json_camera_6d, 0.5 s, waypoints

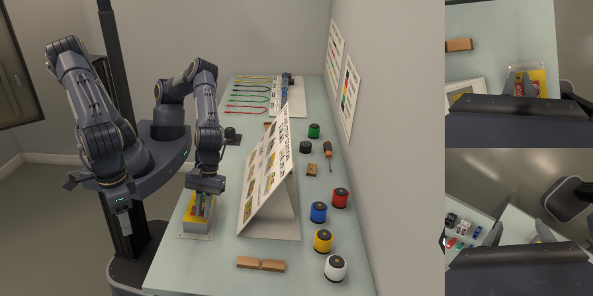R -242 176 822, 4 85 52, -46 -45 76, 67. L -59 194 1005, -9 97 21, -93 -16 33, 15. Base. Camera 769, -4 -85 -52
{"right": {"position": [-0.242, 0.176, 0.822], "rotation": [-0.885, 0.274, -0.377, -0.464, -0.447, 0.764], "gripper": 0.067}, "left": {"position": [-0.059, 0.194, 1.005], "rotation": [-0.356, 0.161, -0.920, -0.930, -0.158, 0.332], "gripper": 0.015}, "base": [0.000, 0.000, 0.000]}

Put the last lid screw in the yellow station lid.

{"right": {"position": [-0.242, 0.176, 0.822], "rotation": [-0.883, 0.274, -0.380, -0.467, -0.446, 0.764], "gripper": 0.067}, "left": {"position": [-0.030, 0.125, 1.057], "rotation": [-0.350, 0.159, -0.923, -0.933, -0.152, 0.327], "gripper": 0.024}, "base": [0.000, 0.000, 0.000]}
